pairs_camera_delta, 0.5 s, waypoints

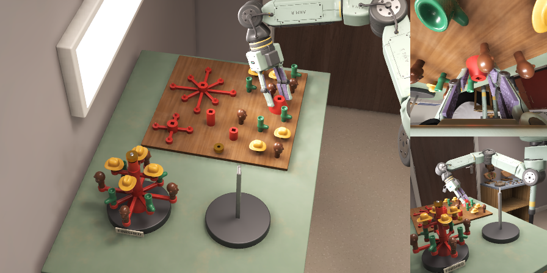R 205 -112 1899, 31 91 27, 84 -40 37, 41. Base. Camera 1320, -2 -70 -71

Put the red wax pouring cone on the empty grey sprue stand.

position x=-1 y=-17 z=-20 rotation rx=+0.0 ry=+0.4 rz=+0.3 grip=-9 | base forward=+0 left=-1 turn_left=+0.0
